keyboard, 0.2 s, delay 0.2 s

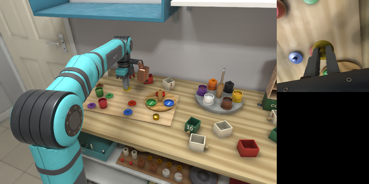R -95 542 851, 0 100 0, 36 0 93, 13. Camera 641, -3 57 82, 100 6 0

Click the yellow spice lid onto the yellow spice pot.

> d46 r6 s9 e3 x13
